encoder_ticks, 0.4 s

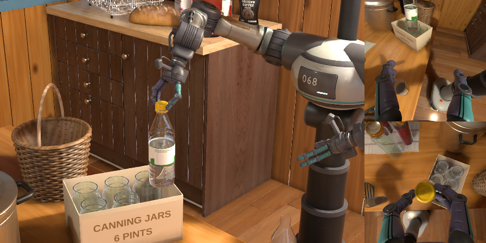R joints 120 41 66 85 -88 -64 132, 473 -202 1131, 53 2 -85, 3 -100 0, 26, tips 0 -19 96, 8 18 97, -8 18 96. L joints 140 43 12 115 31 -35 -34, 325 121 1060, 16 -83 -54, -98 -19 1, 83, tips 0 50 96, 8 -49 97, -8 -49 97. Torso joints 400. Camera 1423 741 1650, -68 -63 -39, -68 73 1
3418,2517,2796,3017,1044,1320,3551,26,0,-19,96,8,18,97,-8,18,96,3641,2538,2182,3361,2399,1654,1665,83,0,50,96,8,-49,97,-8,-49,97,400

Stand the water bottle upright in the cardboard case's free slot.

3429,2592,2772,3071,1035,1334,3530,11,0,-7,92,8,10,94,-8,10,94,3642,2539,2182,3361,2399,1654,1665,83,0,50,96,8,-49,97,-8,-49,97,400
